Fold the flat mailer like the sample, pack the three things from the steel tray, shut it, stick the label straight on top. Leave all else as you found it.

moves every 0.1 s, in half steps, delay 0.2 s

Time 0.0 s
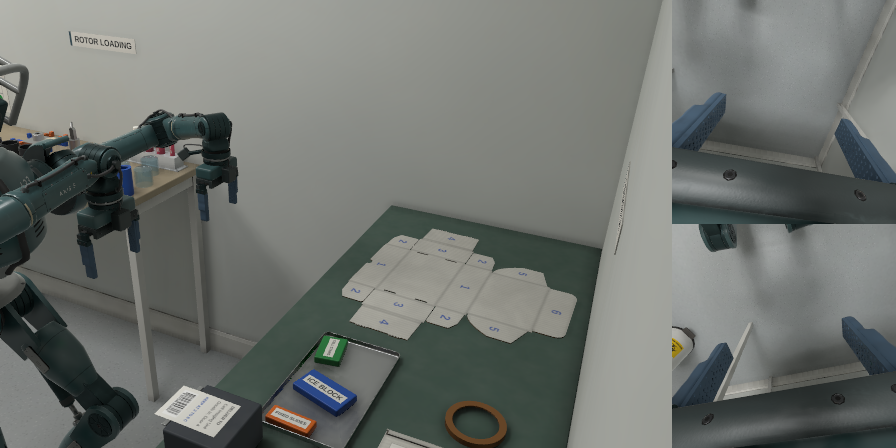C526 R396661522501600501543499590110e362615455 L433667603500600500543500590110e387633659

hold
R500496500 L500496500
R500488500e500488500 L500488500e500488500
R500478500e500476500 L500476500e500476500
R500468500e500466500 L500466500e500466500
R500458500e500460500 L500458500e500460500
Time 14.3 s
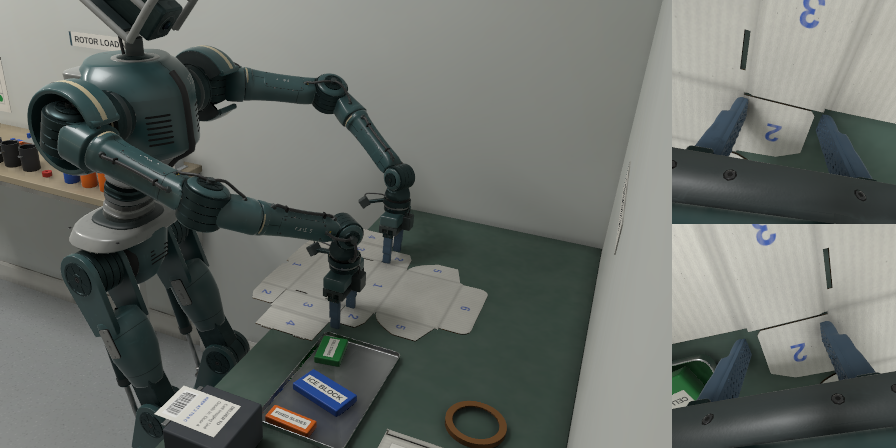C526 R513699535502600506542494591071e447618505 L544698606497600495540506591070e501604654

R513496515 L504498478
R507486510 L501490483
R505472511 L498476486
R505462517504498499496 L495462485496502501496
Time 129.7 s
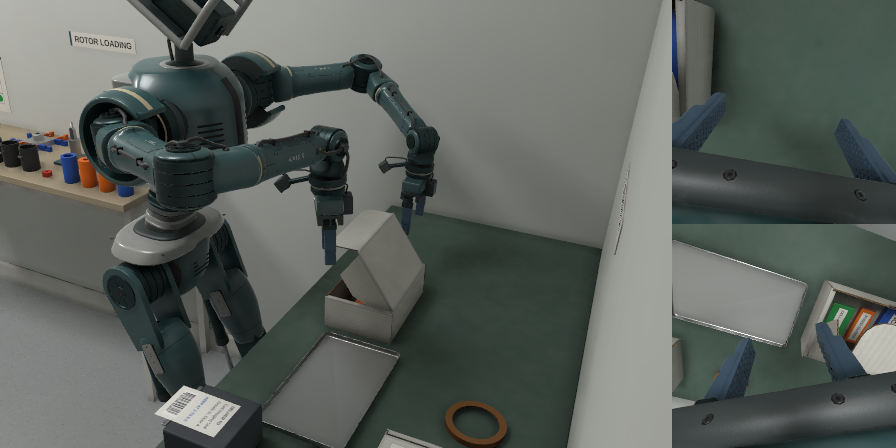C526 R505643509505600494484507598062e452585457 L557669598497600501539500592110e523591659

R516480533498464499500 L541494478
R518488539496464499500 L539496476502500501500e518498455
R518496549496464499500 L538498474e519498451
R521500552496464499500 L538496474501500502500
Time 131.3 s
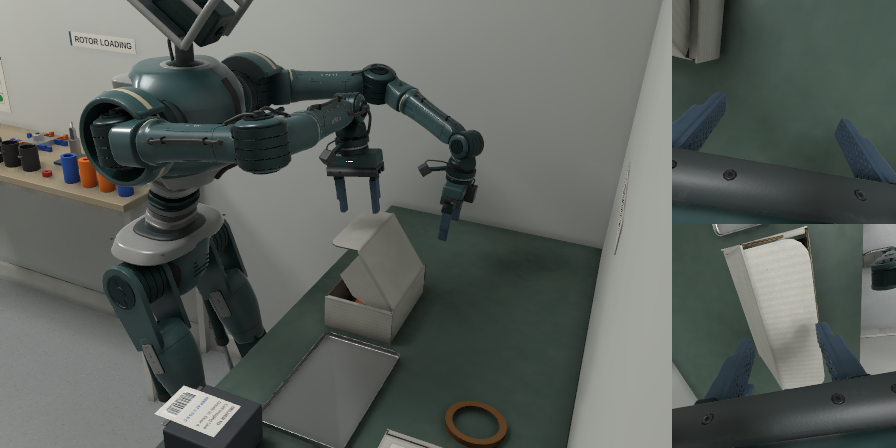C526 R521640548516599493409517538062e476582485 L575667587492600503539500592110e530593639

R500500500500500500500 L488508460501500504500
L474514418504502507500
L469516401504502507500
L470516403504502507500e503514410
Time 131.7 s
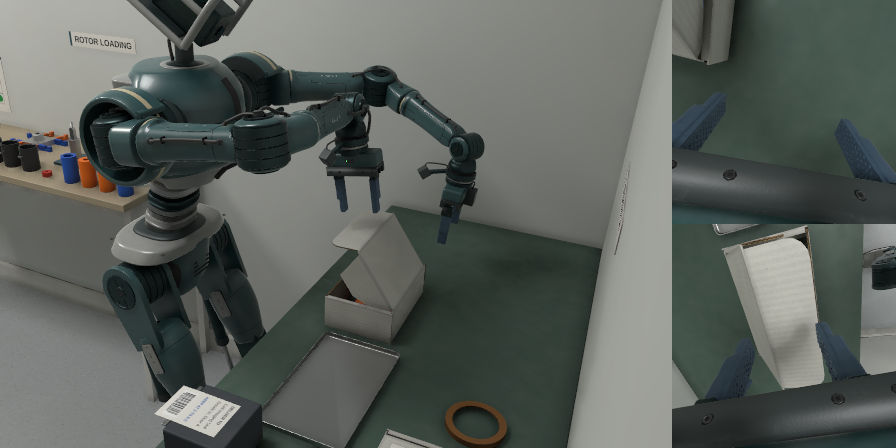C526 R520639548516599493409517538062e476582485 L572669579489599505540500592110e532594632

L468516405502502508500e498516407
R503504497 L470516405502500508500e489520405
R514522485500502500500 L470526411505500509500e480534397
R522542477500504500500 L469538424505502511500e472544396
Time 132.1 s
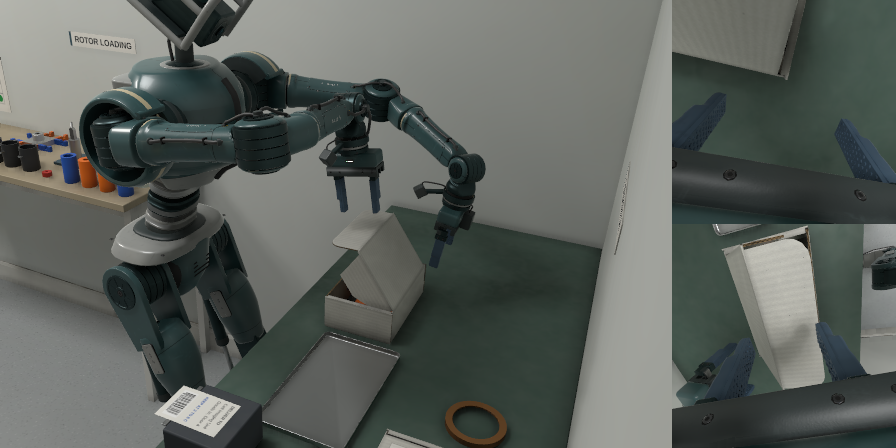C526 R521639547516598493409517538062e476582485 L566672560484598507540500591110e532597617

R514548483 L471550458506502515500e467548416
R500548494500502500500 L472556496508500519500
R487546506 L471542515507500517500
R480550510e502518501 L473520514506500515500
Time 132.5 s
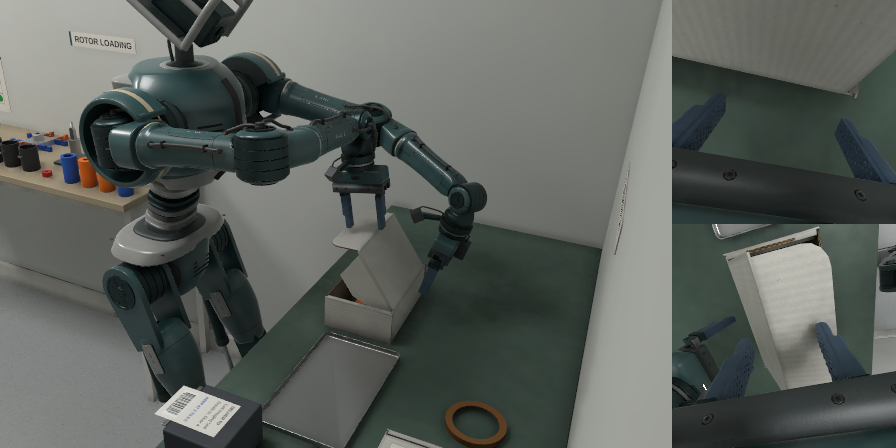C526 R523650544516599493410517540062e476587484 L558683547472595513541500591110e524609592

R482554509 L486506508
R489556505 L495502504
R503554497
R516548491
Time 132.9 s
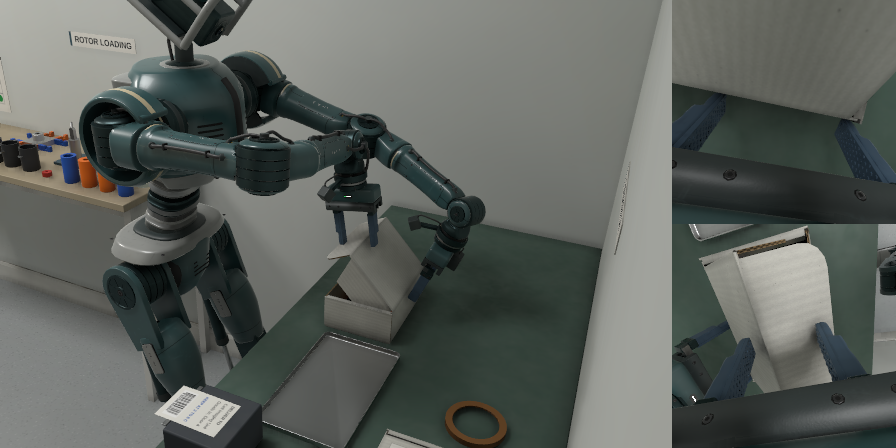C526 R520660545516599493410517541062e476591484 L555685549465593515541500591110e522612591

R526542488
R526538488 L500500500
R517540493
R506540498499500498513
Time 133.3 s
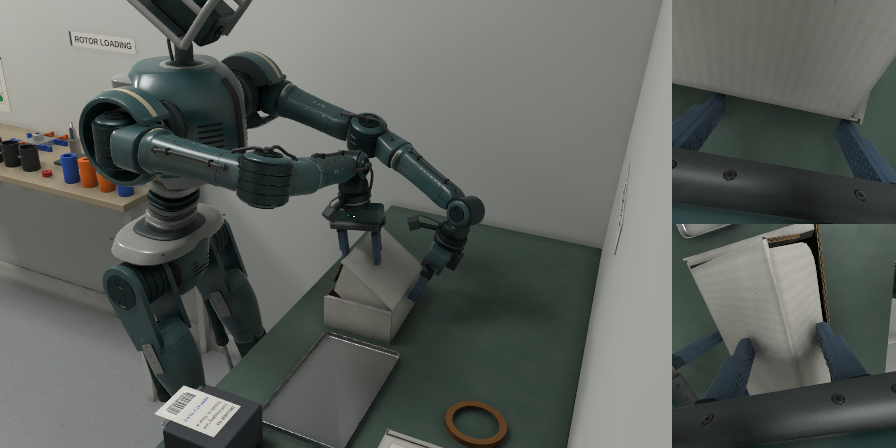C526 R524671544515599493410517540063e477598485 L555685549466593515541500591110e523611592

R498528501500500500500
R490516503501502504524
R487508504503502503500
R485506504503500503514
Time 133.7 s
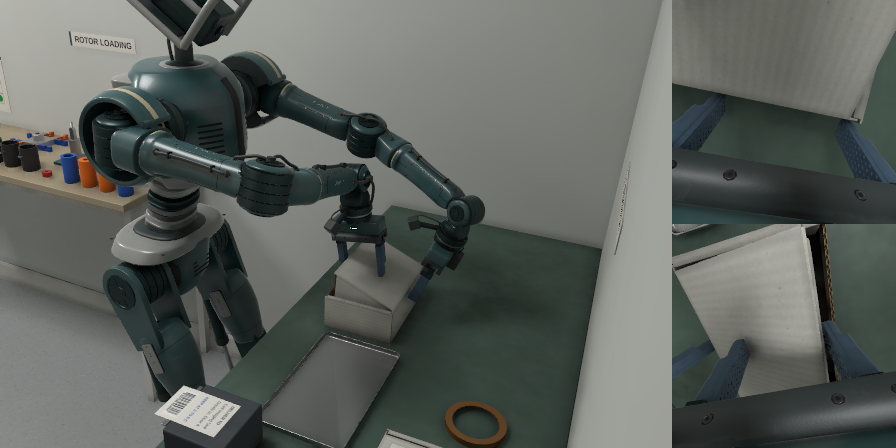C526 R524676544515599493410517540078e477601486 L555685549466593515541500591110e523611591

R483512507502500506500
R485522506502500506503e501508504
R485532506502500506500e502512506
R487534506
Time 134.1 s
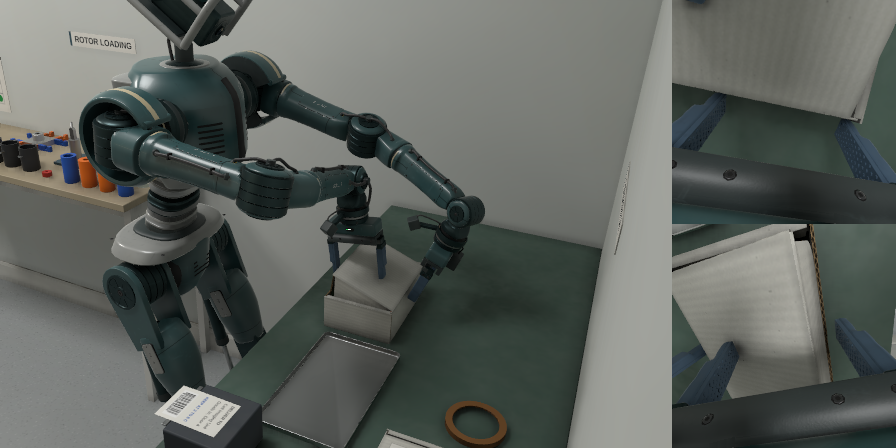C526 R521678545513599494410514541100e477603486 L555685549466593515541500591110e523612592

R491524505
R494510502501500504500
R496504501
hold
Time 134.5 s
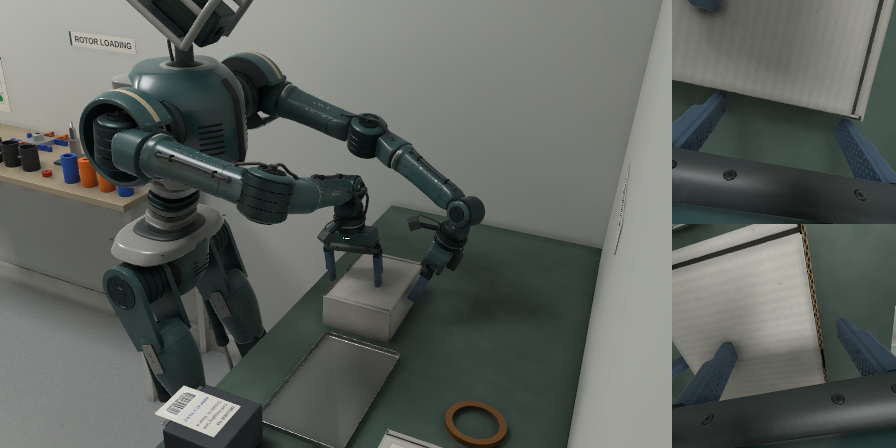C526 R519682546513599494410514541100e477605486 L555685549466593515541500591110e523612592

R496498501 L502498499
R493470498500498500500 L505486496497500488500
R491436492499498496500 L509472495492500479500
R488420479498496492500 L510460497488504479500
